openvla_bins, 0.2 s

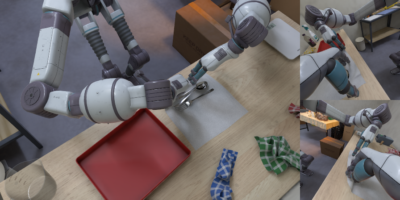R 75 -26 1031, -15 30 94, 81 -51 29, 0, tips 18 55 152, 31 59 154, 3 60 154. L 224 -119 1089, -12 35 93, 80 -51 30, 101, tips 21 1 153, 30 -121 155, 6 -120 154. Base. Camera 1790, 0 -50 -87

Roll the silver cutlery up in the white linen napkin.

128 128 128 128 128 128 0 128 128 128 128 128 128 128 128 128 126 125 131 121 132 125 177 128 123 128 128 134 128 128 134 128 128 128 128
